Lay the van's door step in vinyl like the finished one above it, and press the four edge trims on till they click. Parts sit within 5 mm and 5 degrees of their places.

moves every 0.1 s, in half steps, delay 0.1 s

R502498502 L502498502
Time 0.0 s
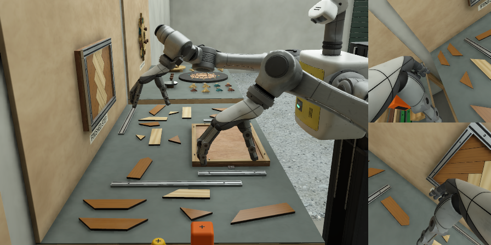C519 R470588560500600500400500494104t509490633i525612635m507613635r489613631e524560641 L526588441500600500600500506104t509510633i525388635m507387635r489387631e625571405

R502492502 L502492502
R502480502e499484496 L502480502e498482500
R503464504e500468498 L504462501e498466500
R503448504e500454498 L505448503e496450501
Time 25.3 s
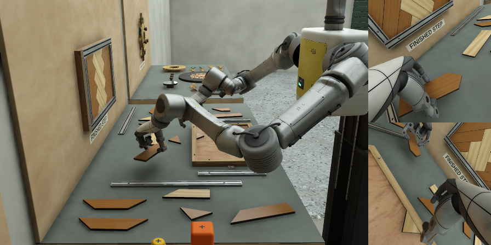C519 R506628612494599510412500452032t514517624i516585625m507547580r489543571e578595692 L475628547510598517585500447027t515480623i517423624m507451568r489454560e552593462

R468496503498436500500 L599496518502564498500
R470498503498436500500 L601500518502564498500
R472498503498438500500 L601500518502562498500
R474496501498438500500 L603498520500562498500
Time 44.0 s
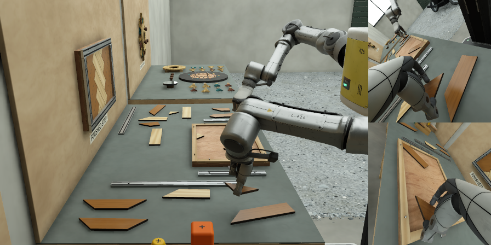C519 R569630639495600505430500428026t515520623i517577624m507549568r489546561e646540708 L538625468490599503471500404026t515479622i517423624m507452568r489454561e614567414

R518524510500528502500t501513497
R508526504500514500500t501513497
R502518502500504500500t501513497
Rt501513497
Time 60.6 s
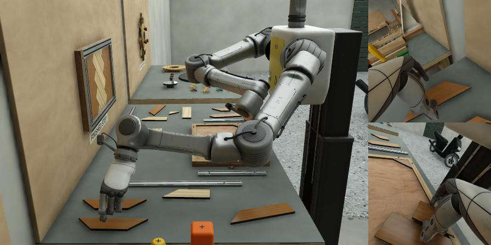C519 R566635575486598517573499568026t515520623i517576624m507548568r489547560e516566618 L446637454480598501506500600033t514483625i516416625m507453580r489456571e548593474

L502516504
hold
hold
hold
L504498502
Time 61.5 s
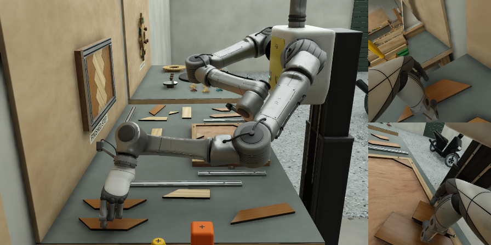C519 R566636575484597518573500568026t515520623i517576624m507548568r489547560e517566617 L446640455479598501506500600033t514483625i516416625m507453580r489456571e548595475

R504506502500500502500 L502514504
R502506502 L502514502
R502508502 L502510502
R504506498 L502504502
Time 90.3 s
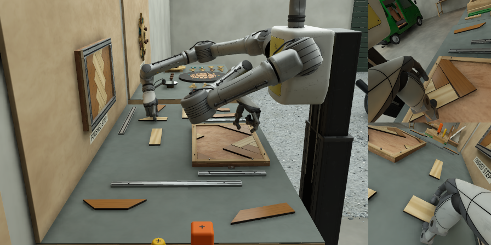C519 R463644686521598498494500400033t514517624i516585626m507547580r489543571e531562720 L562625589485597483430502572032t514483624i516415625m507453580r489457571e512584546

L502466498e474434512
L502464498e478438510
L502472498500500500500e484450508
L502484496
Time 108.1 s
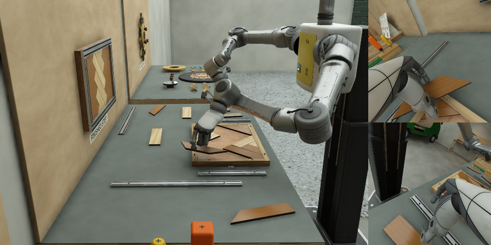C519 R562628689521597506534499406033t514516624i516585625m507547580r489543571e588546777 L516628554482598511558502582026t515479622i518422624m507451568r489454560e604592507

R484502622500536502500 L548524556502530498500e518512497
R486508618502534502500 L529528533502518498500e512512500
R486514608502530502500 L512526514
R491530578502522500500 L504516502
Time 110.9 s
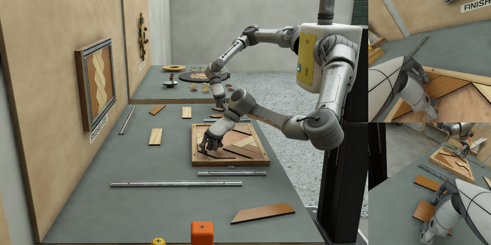C519 R556643722520598500500500400033t514516624i516585625m507547580r489543571e605548786 L524638564483597515571502570026t515479622i518422624m507451568r489454560e609596507

L498498498
hold
hold
Rt500502499i500498499 Lt503490499i501510497
Rt501505498i501494499 Lt501497500i500503499
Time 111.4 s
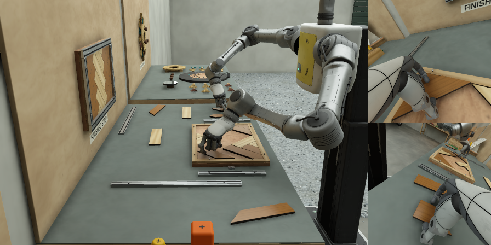C519 R556643722520598500500500400033t514516624i516585625m507547580r489543571e605548786 L523639564483597515571502570026t515479622i517422624m507451568r489454560e609596507

Lt500501500i500499500
hold
Ri500496500 Lt500502500i500498500
Rt500502500i500494500 Lt499504502i499495500m500501504r500502504
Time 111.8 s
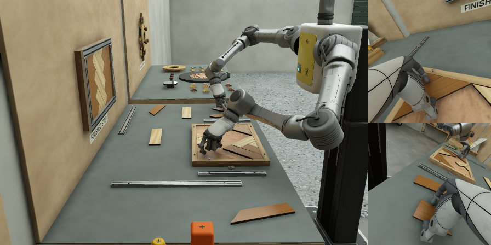C519 R556643722520598500500500400026t515521622i517579624m507547580r489543571e605548786 L523638563483597515571502570027t515480623i517422624m507451568r489454560e609596507

Rt499498500i500499499 Lt499505503i499494501m500500506r500501506
Rt500503500i501496498m500500499r500500499 Lt499502501m500500506r500501506
Rt500505499m500500497r500501497 L502498500m500500506r500501506
R502498500t500506499i501494499r500500497 L502492500m500501505r500501505
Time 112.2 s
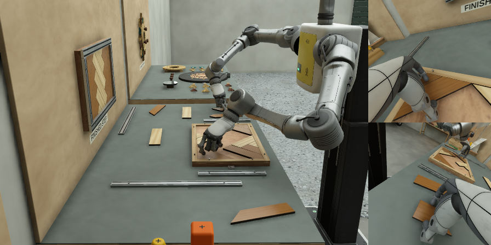C519 R556643722520598500500500400026t515520622i517577623m507547579r489543571e605548786 L523638563483597515571502570034t514484625i516416625m507452574r489455567e609596507

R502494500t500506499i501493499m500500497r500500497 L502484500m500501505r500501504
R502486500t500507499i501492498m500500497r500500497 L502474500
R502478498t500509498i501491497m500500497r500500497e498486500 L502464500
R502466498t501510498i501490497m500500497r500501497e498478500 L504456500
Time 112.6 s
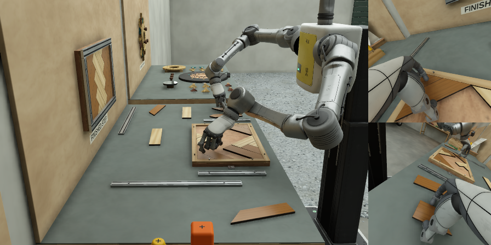C519 R556642722520598500500500400026t515520622i517577624m507547575r489544566e605546786 L523635564483597515571502570033t514483624i516416625m507453580r489456571e608595506

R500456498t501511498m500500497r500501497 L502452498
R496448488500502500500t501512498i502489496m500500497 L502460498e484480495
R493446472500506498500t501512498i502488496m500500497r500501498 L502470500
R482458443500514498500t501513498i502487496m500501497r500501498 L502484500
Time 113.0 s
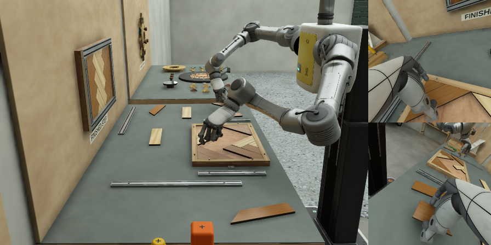C519 R555633721520598499499500400024t515521622i517576624m507547571r489545563e606541787 L523626564483597515571502570033t514483624i516416625m507453580r489456571e606591505

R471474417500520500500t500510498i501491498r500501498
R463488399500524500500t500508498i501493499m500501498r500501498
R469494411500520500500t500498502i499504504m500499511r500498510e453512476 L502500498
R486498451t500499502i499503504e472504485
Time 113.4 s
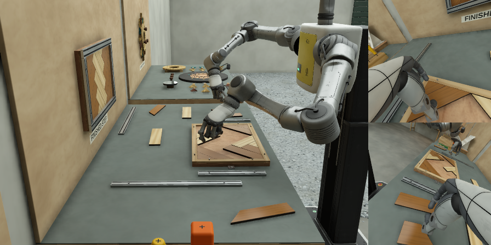C519 R549628703521598497485500401002t518536620i520561620m507548569r489546561e597543783 L523625564483597515571502570033t514483624i516416625m507453580r489456571e605590505

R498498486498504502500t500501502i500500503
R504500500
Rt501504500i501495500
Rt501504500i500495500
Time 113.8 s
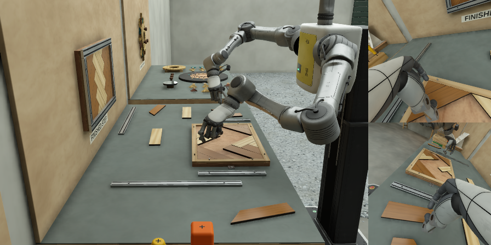C519 R548628700521598496482500402002t517536622i519562624m507547580r489544571e597542782 L524625564483597515571502570033t514483624i516416625m507453580r489456571e605591505

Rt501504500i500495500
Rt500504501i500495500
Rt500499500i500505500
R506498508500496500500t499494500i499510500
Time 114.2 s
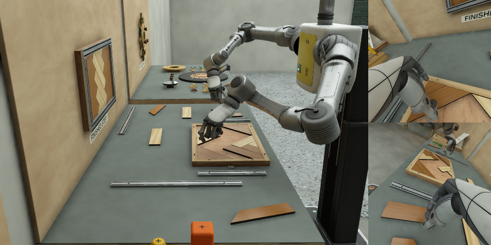C519 R548628700521598496482500402000t518541622i519557624m507547580r489544571e597542782 L523625563483597515571502570033t514483624i516416625m507453580r489456571e605591505

R509500516500492500500t498491500i498513500
R513504528500488500500t498489500i498512500
R519508541500482500500t498489500i498511500
R522508557500474500500t498489500i499511500
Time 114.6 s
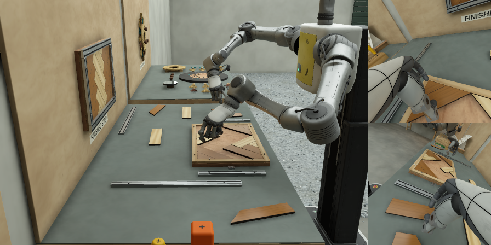C519 R550629704521598497489499401013t516530622i518572624m507547580r489544571e599543783 L523625563483597515571502570033t514483624i516416625m507453580r489456571e605591505

R526510563502470500500t498489501i499510501
R522524557502474500500i499507501
R519538541500480500500t499495501
R511540520
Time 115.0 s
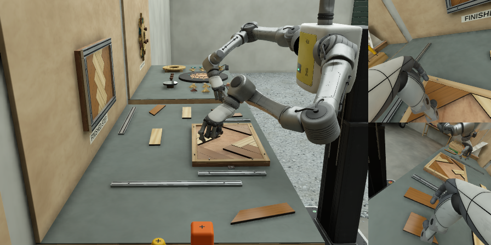C519 R554633716520598501507500400030t514518623i516583625m507547580r489544571e602545785 L524625564483597515571502570033t514483624i516416625m507453580r489456571e605591505

R504532506
R502516500502500500500
Re490496496
hold
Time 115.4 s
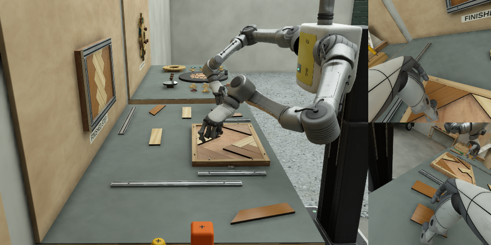C519 R555639718521598502510500401032t514517624i516584625m507547580r489544571e601547784 L523625564483597515571502570033t514483624i516416625m507453580r489456571e605591505

hold
hold
R500512500
R500524500
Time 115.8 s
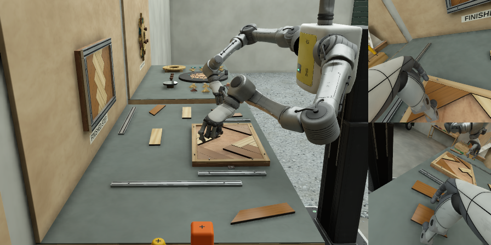C519 R555639718520598502510500401032t514517624i516584625m507547580r489544571e600547784 L524625564483597515571502570033t514483624i516416625m507453580r489456571e605591505

R502524500
R502516500
R502508500
hold
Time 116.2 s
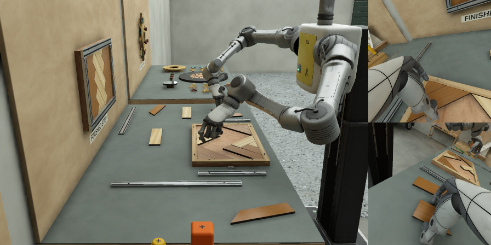C519 R555644718521598502510500401032t514517624i516584625m507547580r489544571e600549784 L523625564483597515571502570033t514483624i516416625m507453580r489456571e605591505

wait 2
Rt501504499i501497499
Rt501506499i501495499
Rt501505499
Ri500497499
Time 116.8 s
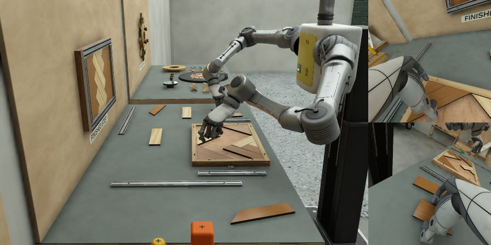C519 R555644718520598502510500401026t515521623i517581624m507547580r489544571e600549784 L523625564483597515571502570033t514483624i516416625m507453580r489456571e605591505

Rt499499500i500496498
Rt500502500i501494498m500500498r500500498
Rt500502500i501496499m500500497r500500497
R502496500t500504499i500496500m500500496r500500497
R502490500t500505499i500495500m500500497r500500497
R502482498t500506498m500500497
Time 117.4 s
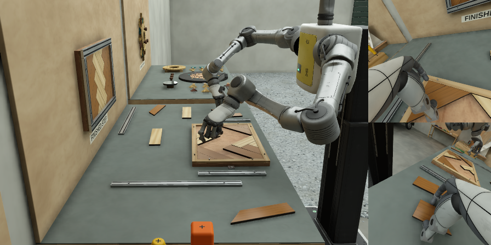C519 R555643718520598502510500401025t515521623i517578623m507547576r489544568e600549784 L523625564483597515571502570033t514483624i516416625m507453580r489456571e605591505

R502470498t500507498i501493498r500501498
R502456498t500508498i501492497m500500498r500501498
R498448490500502500500t500509498i501491497m500500498r500501498
R493444474500506498500t501510498i502490497m500501497r500501497
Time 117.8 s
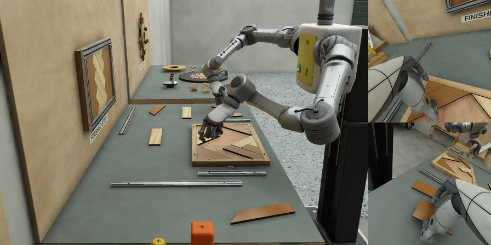C519 R555636718520598502510500400025t515521622i517578624m507547574r489545565e601545785 L523625564483597515571502570033t514483624i516416625m507453580r489456571e605591505

R482452447500514498500
R471468419500522500500t501511498i502489497m500501498r500501498e461496481
R463484399500528500500t501512498i502488496m500500498r500500498e447506472
R460494387500532500500t501513498i501487496m500500498r500501498e437512468
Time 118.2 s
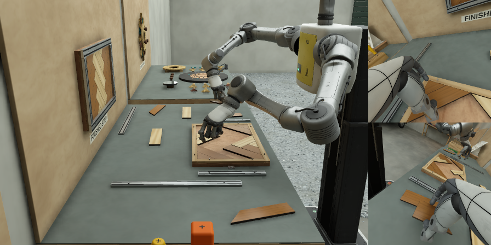C519 R550628705521598500498500400026t515521622i518578624m507548571r489546563e595543781 L523625564483597515571502570033t514483624i516416625m507453580r489456571e605591505

R458498381498534500500t501513498m500500498e435516460
R458498379498534502500t501513497
R458498379498534502500t501513497r500500499
R458500379498534502500t501513497
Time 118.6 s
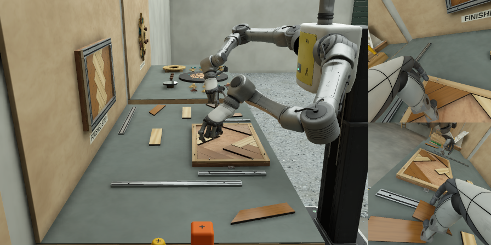C519 R542628681522598495475501403026t515521623i517578624m507548568r489547561e582546772 L523625563483597515571502570033t514483624i516416625m507453580r489456571e605590505

R458498381498534504500t501513497
R458498381498534504500t501513497
R458498379498534504500t501513497m500501499
R458500379498534502500t501513497
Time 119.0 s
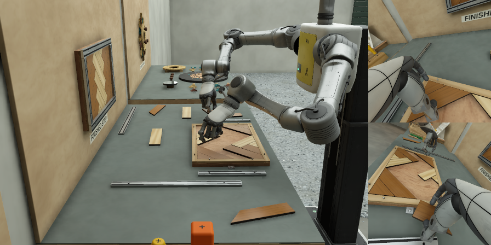C519 R533628656520598490453500412026t515521623i517578624m507548568r489547560e569555758 L523625563483597515571502570033t514483624i516416625m507453580r489456571e605590505

R460502383498534502500t501513497
R460504387498532502500t501513497
R463512399500528504500t501513497
R471520417500524504500t501513497
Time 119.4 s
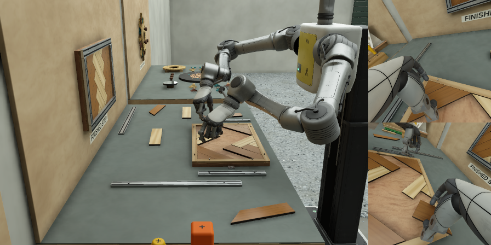C519 R524629631517597485434500424026t515521623i517578624m507549567r489547560e561569739 L523625563483597515571502570033t514483624i516416625m507453580r489456571e605590505

R482526445500518504500t501513497e488544444
R493530476t501513497
R498524496t501513497
R502512502t501513497
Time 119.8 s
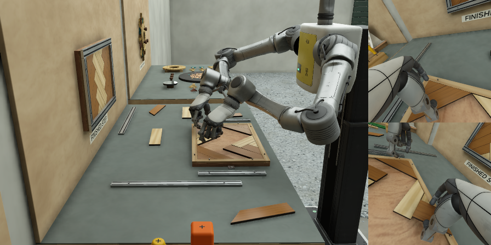C519 R521634621515598485427500431026t515521623i517578624m507549567r489547560e559576731 L523625563483597515571502570033t514483624i516416625m507453580r489456571e605591505

Rt501513497
Rt501513497
Rt501513497
Rt501513497
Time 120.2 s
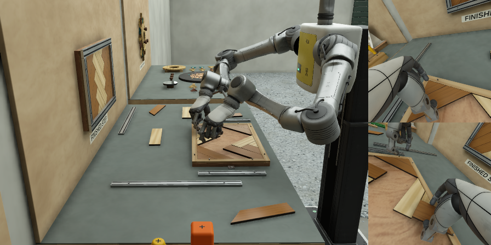C519 R521635621514598484427499431026t515521623i517578624m507549567r489547560e560576731 L523625563483597515571502570033t514483624i516416625m507453580r489456571e606591505

Rt501513497
R502498506t501513497
Rt501513497
Rt501513497
Rt501513497
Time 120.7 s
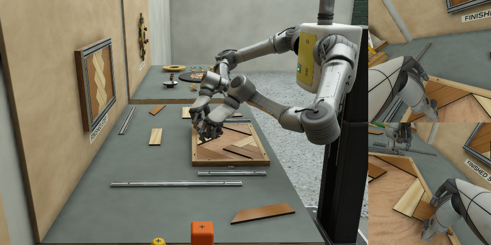C519 R521635622514598484427499431026t515521623i517578624m507549567r489547560e560576732 L523625563483597515571502570033t514483624i516416625m507453580r489456571e605591505

Rt501513497
R502498502498500500500t501513497
R502500502496500498500t501513497
R502502504494500496500t501513497
R502504504494500496500t501513497
R500506504t501513497
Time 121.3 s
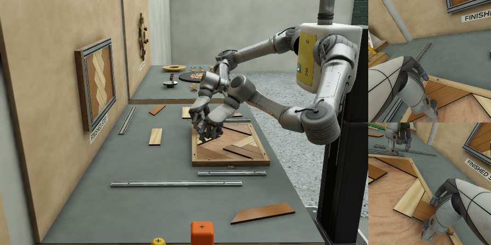C519 R521636622516597481427499431026t515521623i517578624m507549567r489547560e560577733 L523625563483597515571502570033t514483624i516416625m507453580r489456571e605591505

R502506502498500498500t501513497
R504506502t501513497
R504506502t501513497
R502506502t501513497
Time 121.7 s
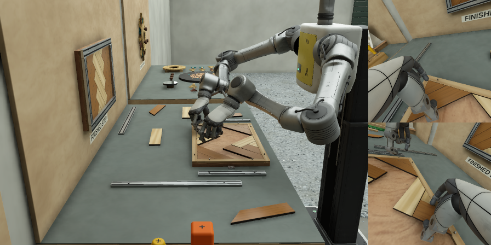C519 R521638622517597480427499431026t515521623i517578624m507549567r489547560e561578733 L523625563483597515571502570033t514483624i516416625m507453580r489456571e605591505

R500504498t501513497
R498500496t501513497
Rt501513497
Rt501513497
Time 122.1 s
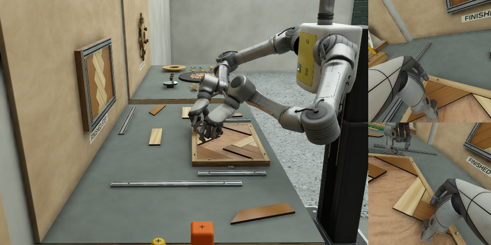C519 R520638621517597480427499431026t515521623i517578624m507549567r489547560e561578732 L523625563483597515571502570033t514483624i516416625m507453580r489456571e605591505

R502498502t501513497
Rt501513497
Rt501510498i502490497
Rt500503499i500497499 L498498508500502500500
Rt500499500i500501500 L489498516500504500500
L481498525500508500500
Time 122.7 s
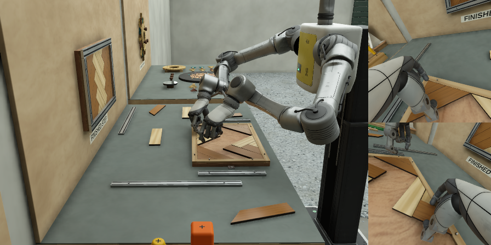C519 R520638621517597480427499431026t515521623i517578624m507549567r489547560e561579732 L522625564483597515572502569033t514483624i516416625m507453580r489456571e604591506

Rt500498500i500502500 L471498535500512500500
R502490502t499497501i499504500m500499504r500499504 L460500547500516500500
R502480502t499495502i499506501m500498508r500497507 L450502558500520500500
R504468504t500497501m500498508r500497507 L442504570500524500500
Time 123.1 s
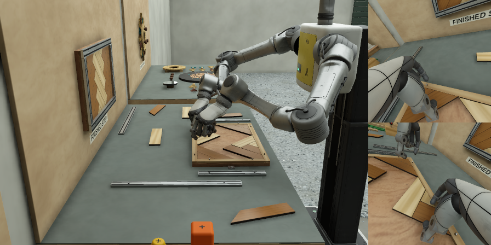C519 R520637621517597480427499431031t514518624i516582624m507548571r489545564e560578732 L514626573486598517579501561033t514483624i516416625m507453580r489456571e596592511

R508460510500498500500i500502501m500499507r500499506 L433506578500528500500e436498550
R517462529500490502500m500500505r500500504 L425506588500532500500e432494558
R528468551500480502500r500500503 L419506593500534500500e430494568
R540480573502474500500 L417502597500534500500e431492574
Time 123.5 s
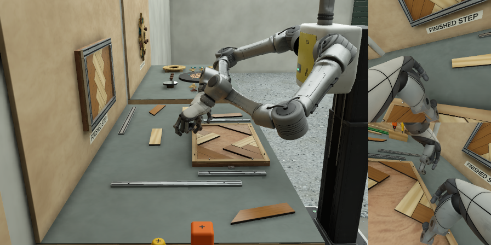C519 R523630627517597482432498427033t514517624i516584625m507547579r489544570e561571739 L498628590491598519591500542033t514483624i516416625m507453580r489456571e583591523

R547488588502468500500m500500501 L415498597500534502500e431486576
R553494598502464500500 L415498597500534502500e433480582
R559498604502462500500 L415498597502534502500e437478586
R560498608502460500500 L419502593502532502500
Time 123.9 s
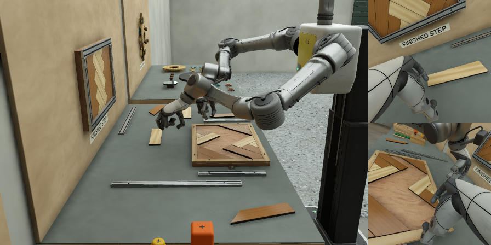C519 R533628646520597488451499413033t514517624i516584625m507547580r489543571e567558754 L480628610497598520598500519033t514483624i516416625m507453580r489456571e569587539

R560498608502460500500 L425510585500530502500
R558498608502460500500 L444526564500522502500
R560500606502460500500 L465540541502514502500
R562500606502458500500 L485544518502506502500
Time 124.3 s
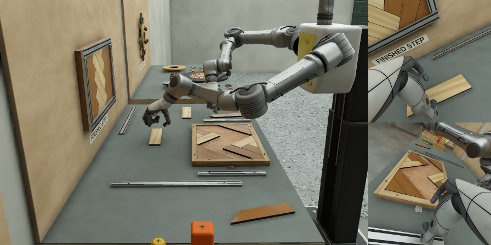C519 R544628669521598494477499403033t514517624i516584625m507547580r489543571e578547768 L467634624501598520600499502033t514483624i516416625m507453580r489456571e561585554

R562500604502458500500 L496534502
R559506600502460500500 L502520496
R553516592502464500500e543494531
R540532567502474498500
